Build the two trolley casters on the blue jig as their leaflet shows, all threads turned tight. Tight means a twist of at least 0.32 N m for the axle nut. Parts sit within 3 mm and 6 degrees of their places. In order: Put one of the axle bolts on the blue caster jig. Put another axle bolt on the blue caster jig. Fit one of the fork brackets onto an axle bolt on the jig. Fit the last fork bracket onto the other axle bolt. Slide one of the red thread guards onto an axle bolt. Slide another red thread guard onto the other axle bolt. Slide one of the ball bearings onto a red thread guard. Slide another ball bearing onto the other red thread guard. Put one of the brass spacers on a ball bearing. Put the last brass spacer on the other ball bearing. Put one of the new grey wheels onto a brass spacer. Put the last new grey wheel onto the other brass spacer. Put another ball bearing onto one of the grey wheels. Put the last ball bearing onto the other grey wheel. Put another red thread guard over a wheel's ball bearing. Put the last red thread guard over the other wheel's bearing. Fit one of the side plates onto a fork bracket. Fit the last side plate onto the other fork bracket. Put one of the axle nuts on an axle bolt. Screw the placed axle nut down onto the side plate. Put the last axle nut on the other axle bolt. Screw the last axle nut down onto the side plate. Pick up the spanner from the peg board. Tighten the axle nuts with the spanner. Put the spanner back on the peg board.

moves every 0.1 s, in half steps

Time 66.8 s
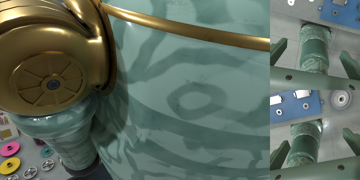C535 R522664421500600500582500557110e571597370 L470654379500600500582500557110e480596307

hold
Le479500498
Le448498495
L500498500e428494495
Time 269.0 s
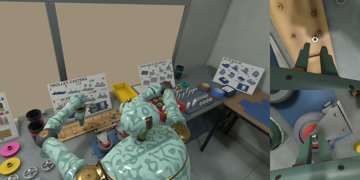C535 R508716426501600499489501599014e566643464 L433716440500600500507500400022e415669370

R502500501499616502500
R502500501499614502500
R501498498500614500500
R501498498500616500500
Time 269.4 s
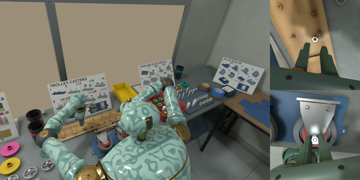C535 R508716426500600499569501572014e565633460 L433716440500600500507500400022e415669370

R500500500500616500500
R502500501500608500500
R500498500500566500500
R500498500502522501500
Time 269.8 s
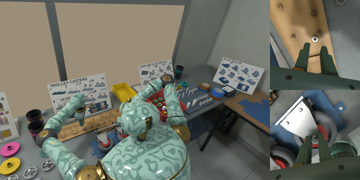C535 R508716426500600499600500508014e563625455 L433716440500600500507500400022e415669370

hold
hold
R501500498500452500510
R501500498500402500506
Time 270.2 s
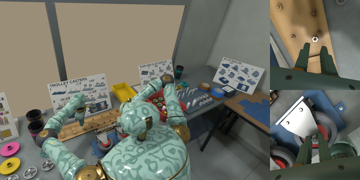C535 R508716426500600500598500521022e564626456 L433716440500600500507500400022e415669370

R500498500500386500500
R501498498500386500500
R501500498501386498500e509550525
R503500499501384498500
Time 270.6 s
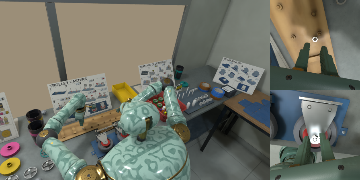C535 R508716426500600499548501588020e566637462 L433716440500600500507500400022e415669370

R500500500500384500500
R501500498502384501500
R501500498503384499500
R501500498501386498500
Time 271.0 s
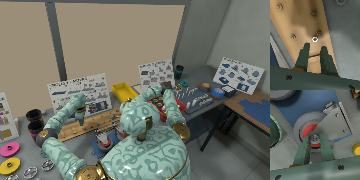C535 R508716426500600500462500593020e567646465 L433716440500600500507500400022e415669370

R500500500501386498500
R501500498500384500500
R501498498500384500500
R503498499502384501500
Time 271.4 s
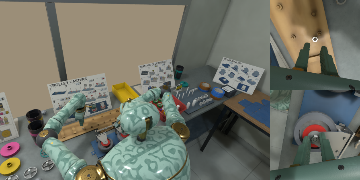C535 R508716426501600499405501531020e567654467 L433716440500600500507500400022e415669370

R500500500502386501500
R500500500500386500500e497546503
R501500498501384498500
R501500498502386501500
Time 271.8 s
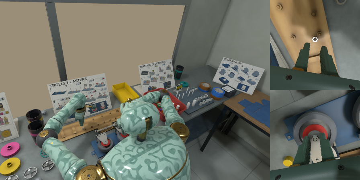C535 R508716426501600500415501447020e566663467 L433717440500600500507500400022e415669370

R501498498502386501500
R500500500500386500500
R500500500501386498500e496548498
R501500498501384498500
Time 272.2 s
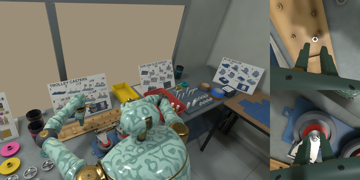C535 R508716426500600500486500401020e566673467 L433716440500600500507500400022e415669370

R501500498500384500500
R501500498500394500500
R501500498502434501500
hold
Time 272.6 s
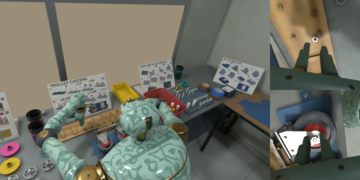C535 R508716426500600500555501416020e565680466 L433716440500600500507500400022e415669370

R501498498500498500500
hold
R500500500500508500489
R500500500500546500500e502488501
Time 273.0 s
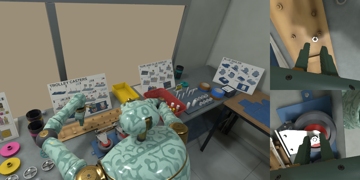C535 R508716426500600500554501416014e565680466 L433716440500600500507500400022e415669370

R503500499500588500500
R502500501500606500500
R500500500499610502494
R500500500499610502500e503464503
